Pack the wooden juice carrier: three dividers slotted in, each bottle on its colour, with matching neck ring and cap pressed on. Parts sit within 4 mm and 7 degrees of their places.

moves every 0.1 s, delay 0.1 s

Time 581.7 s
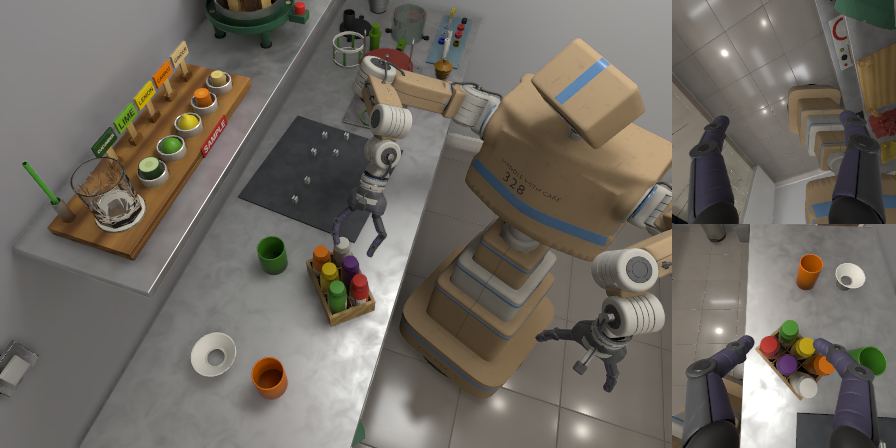C556 R508748402473577442408498540070t500456646i500543647e523699496 L617742327500600500428500569126t500575646i500426647e662675363

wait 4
R502499500
hold
R502499500
hold
hold
R501504501t500506500i500494500
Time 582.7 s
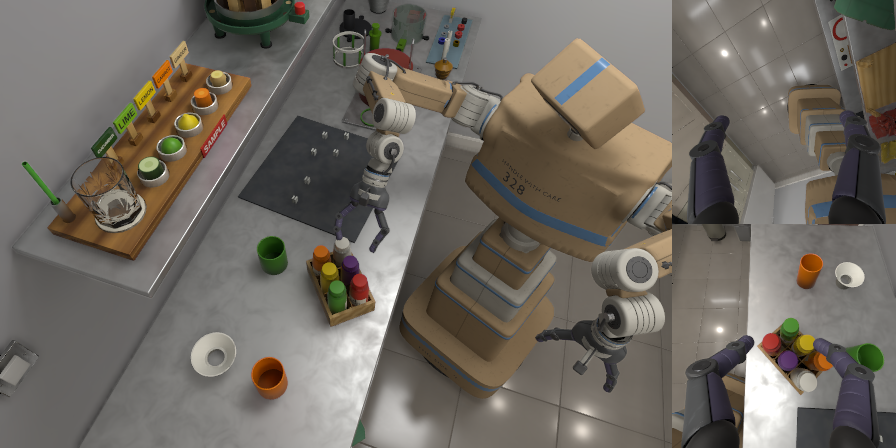C556 R509747403473577442408498540070t500456646i500543647e523698496 L617742327500600500428500569126t500575646i500426647e662675363

R500510504t500503500i500497500
R496517513t500511499i500484498
R493523522t500505500i500495500
R490529527499500499500t500505500i500495500
R489533530t500504499i500494499
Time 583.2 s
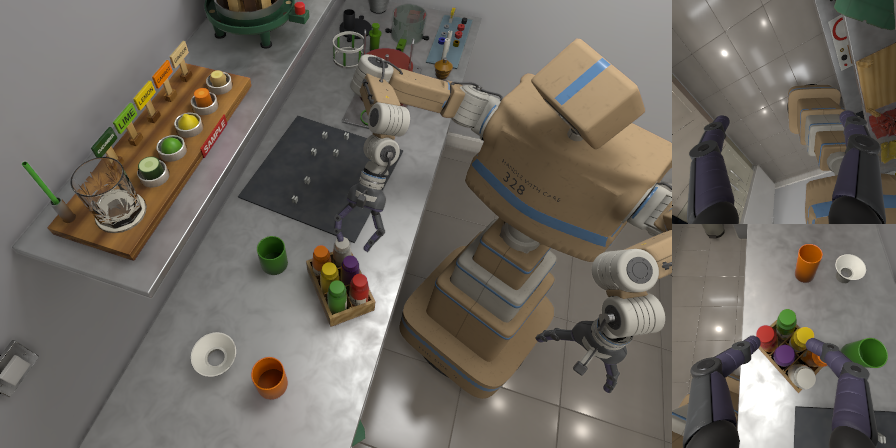C556 R507756409473577442408498540051t500465646i500533646e520706505 L617742327500600500428500569126t500575646i500426647e662675363

R490531529499500499500t500513497i500480495
R491528526t500503500i500495499
R494521518t500498501i500505501
R497512511t500494502
hold
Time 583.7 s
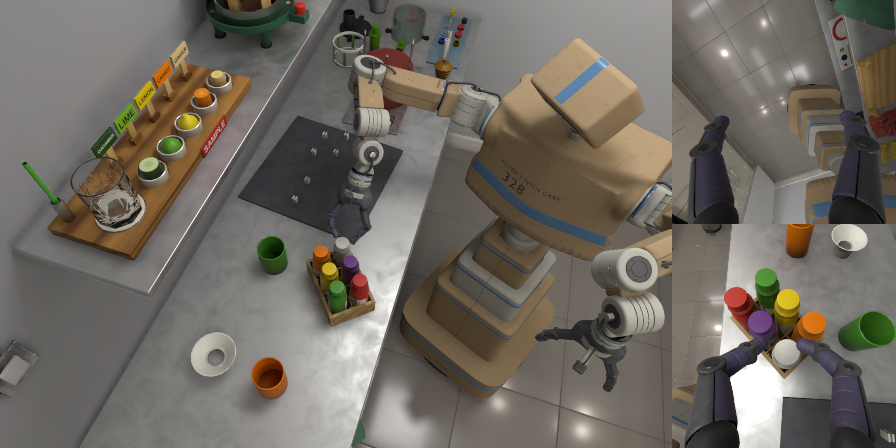C556 R502771422474577441408500540040t500470645i500527646e520716518 L617742327500600500428500569126t500575646i500426647e662675363

R501499501
R502498500
hold
R501500500
R501506500
R501513500
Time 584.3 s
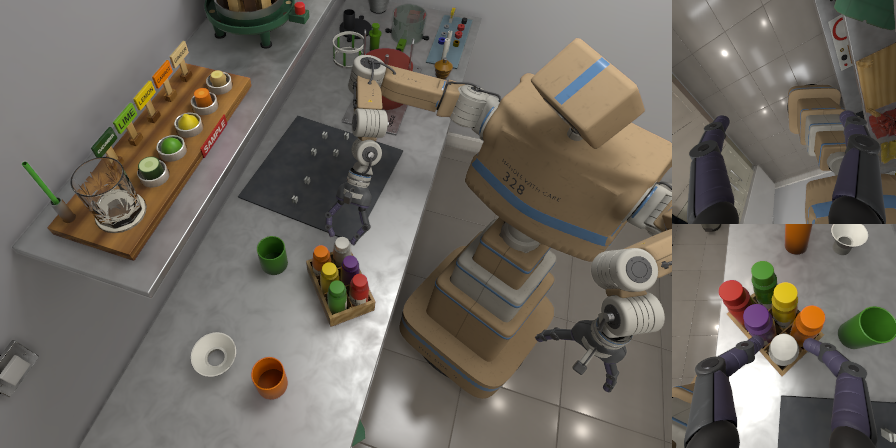C556 R501773423474577441408500540046t500468646i500531646e520717518 L617742327500600500428500569126t500575646i500426647e662675363

R501515500
R502513501499500500500
R502507501
hold
hold
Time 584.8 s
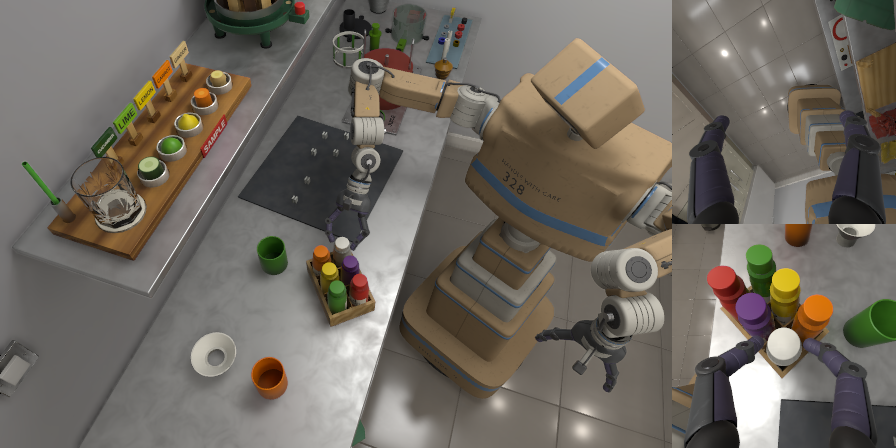C556 R501779423474576441408500540046t500468646i500531646e519720519 L617742327500600500428500569126t500575646i500426647e662675363

Rt500505500i500496501
hold
Rt500505500i500495500
Rt500505500i500494500
Rt500505500i500494500
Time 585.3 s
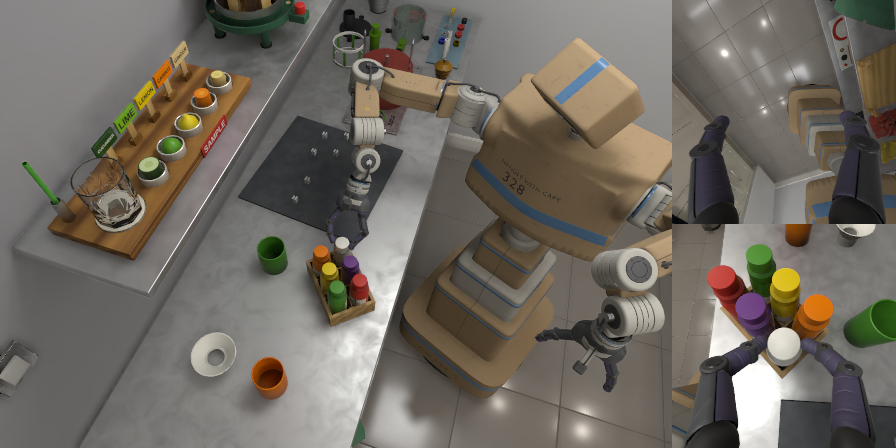C556 R501779423474576441408500540035t500474646i500526647e519720519 L617742327500600500428500569126t500575646i500426647e662675363

Rt500501500i500498500
Rt500510497i500485495
Rt500519492i500472488
Rt500526489i500464483
R502495500
R502493500i500464483
R501492499
R501493499
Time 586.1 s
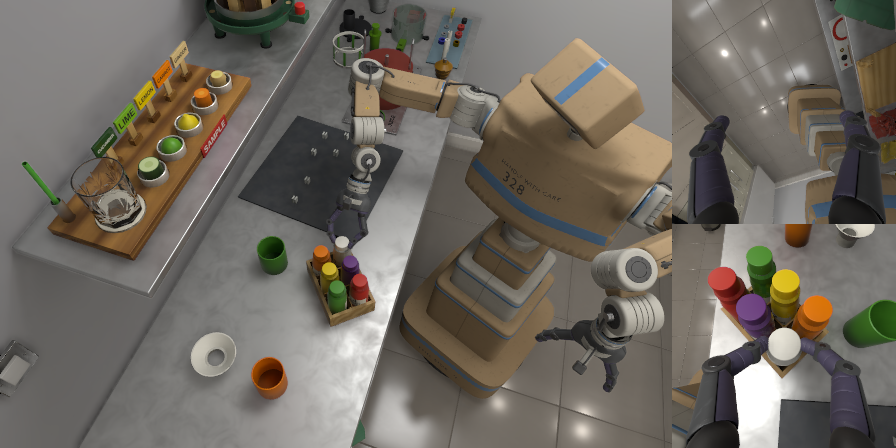C556 R501778423474576441408500540031t500476645i500524646e519719518 L617742327500600500428500569126t500575646i500426647e662675363

R501495498
hold
R501499499
R502502500
R502503500e500497497
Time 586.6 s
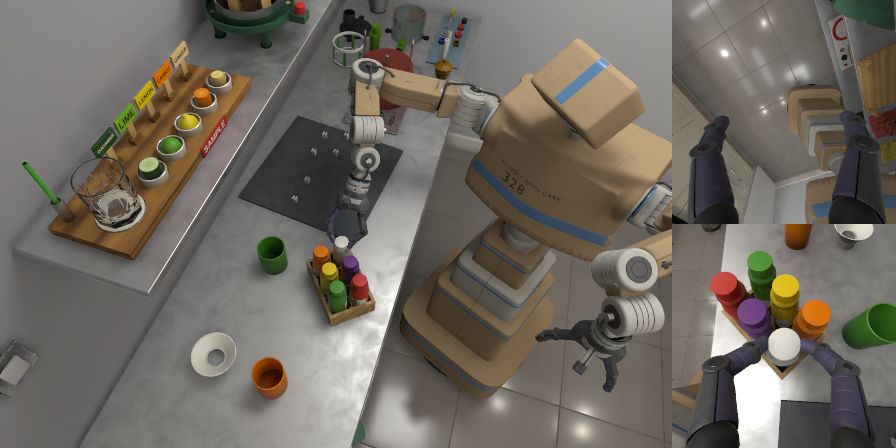C556 R501777422474576441408500540031t500476645i500524646e519719518 L617742327500600500428500569126t500575646i500426647e662675363

R502503500e500497498
Re499501497
R502500501
hold
hold
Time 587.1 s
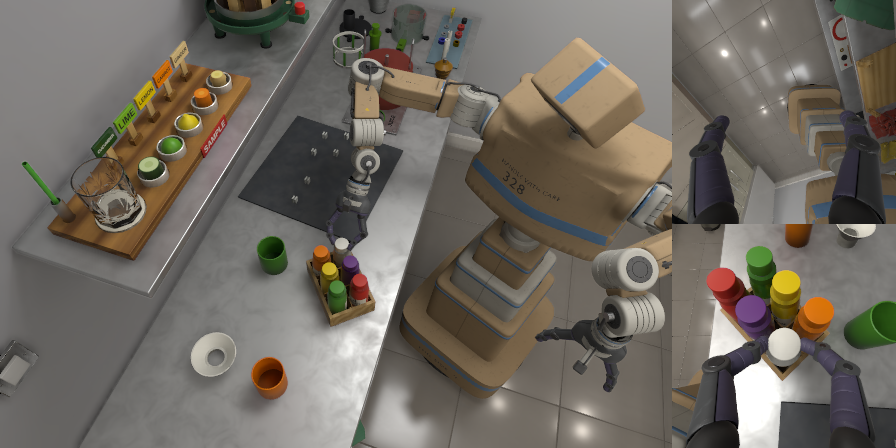C556 R501779422474576441408500540031t500476645i500524646e519719518 L617742327500600500428500569126t500575646i500426647e662675363

hold
Rt500519493i500472489
Rt500506498i500490497
Rt500499500i500501500
Rt500497500i500503500
Ri500503500
hold
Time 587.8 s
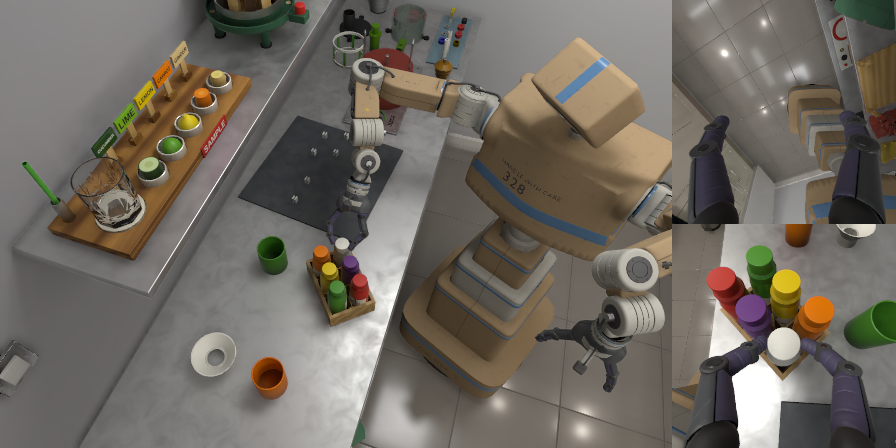C556 R501779422474576441408500540037t500473646i500527646e519719518 L617742327500600500428500569126t500575646i500426647e662675363

R501498500t500497500i500504500
R501492500t500496500
R502485500t500492500i500506500
R505477503t500485500i500513500
R510471507t500488500
R517466513t500493500
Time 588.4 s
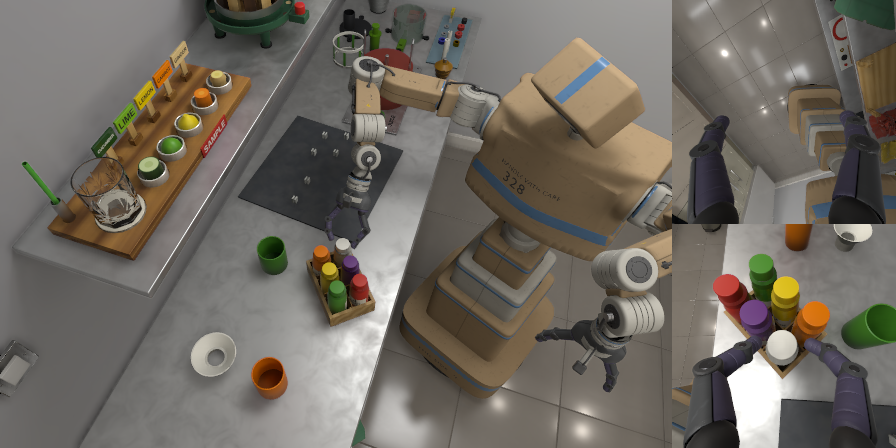C556 R502773423474576441408500540060t500460646i500537647e520716519 L617742327500600500428500569126t500575646i500426647e662675363

R522463518
R523463520
R522466518
R516475513
R511483508
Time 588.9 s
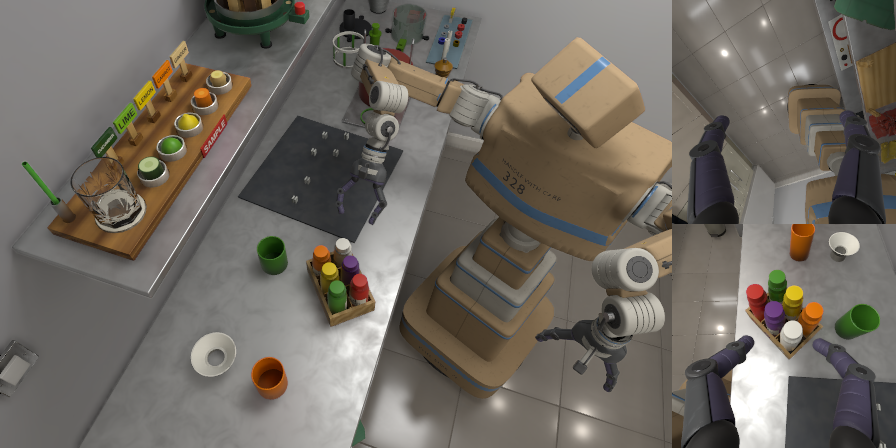C556 R512756432474576440408500540069t500456646i500542646e523711525 L617742327500600500428500569126t500575646i500426647e662675363

R506491503
R503496501
hold
hold
hold
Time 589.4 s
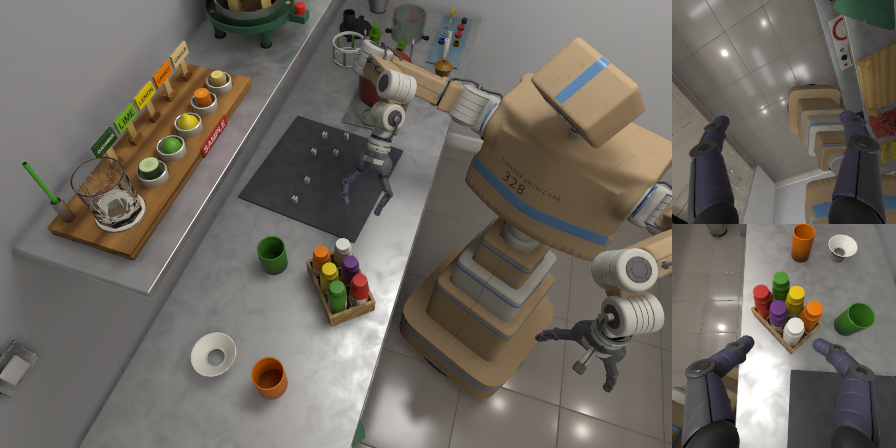C556 R514752434474576441408500540069t500456646i500542646e524709526 L617742327500600500428500569126t500575646i500426647e662675363

hold
hold
hold
hold
hold
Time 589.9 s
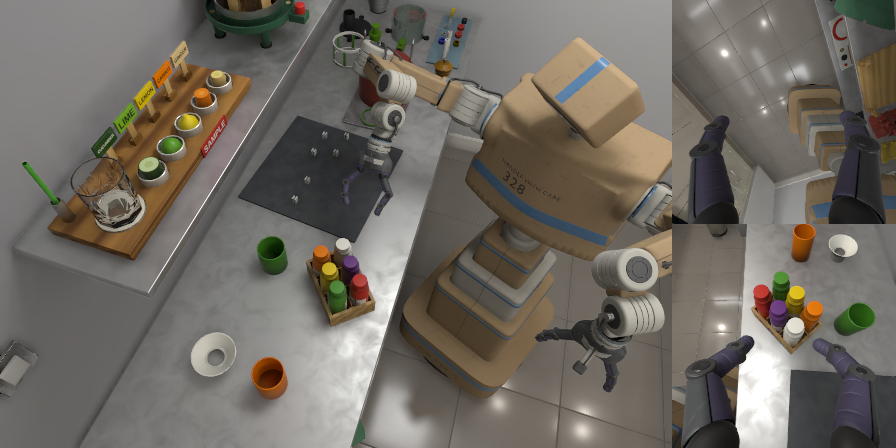C556 R514752434474576441408500540069t500456646i500542646e524709526 L617742327500600500428500569126t500575646i500426647e662675363

hold
hold
hold
hold
hold
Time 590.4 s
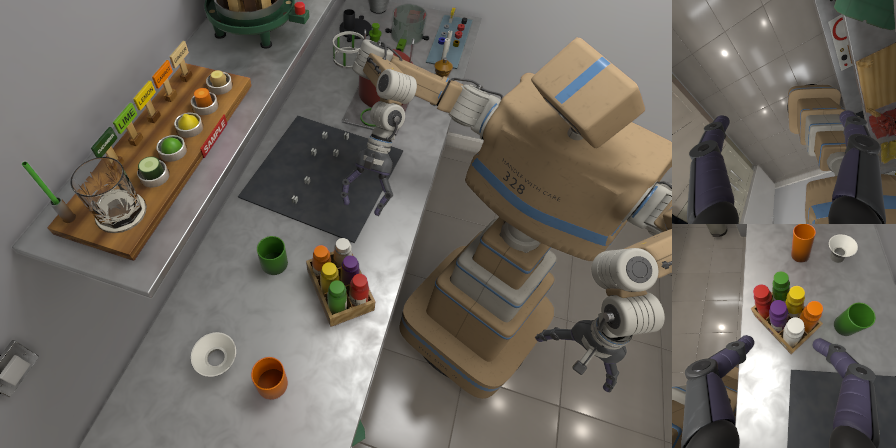C556 R514752434474576441408500540069t500456646i500542646e524709526 L617742327500600500428500569126t500575646i500426647e662675363

done
